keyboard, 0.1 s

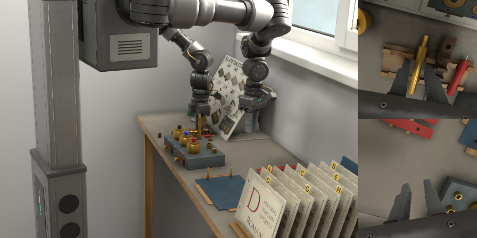R 264 568 1705, 0 100 0, -64 0 -77, 22. L 101 681 2010, 0 100 0, 28 0 -96, 24. Base. Camera 701, 1 30 95, 100 -3 0

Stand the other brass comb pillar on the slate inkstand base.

L> e1 x17
